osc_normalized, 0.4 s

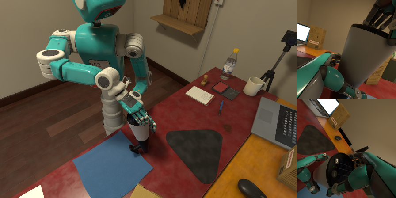R 344 197 234, -1 16 -99, 52 84 13, 63, tips 10 -10 80, 14 72 81, 3 71 82, -8 69 80, -19 65 69. L 341 209 156, 96 -17 -21, -22 -96 -20, 63, tips 9 14 78, 13 -74 80, 3 -76 80, -9 -76 77, -17 -71 66. Camera 713 232 666, -73 0 -69, -5 100 4

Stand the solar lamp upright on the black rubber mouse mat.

[0.000, 0.000, 0.000, 0.000, 0.000, 0.000, -0.80, 0.000, 0.000, 0.000, 0.000, 0.000, 0.000, 0.000, 0.000, 0.000, 0.000, 0.000, 0.000, 0.000, 0.000, 0.000, 0.071, -0.017, -0.038, -0.125, -0.157, -0.009, -1.00, 0.008, -0.002, 0.002, -0.003, -0.006, 0.000, 0.000, 0.000, 0.000, 0.000, 0.000, 0.000, -0.007, -0.014, -0.008]
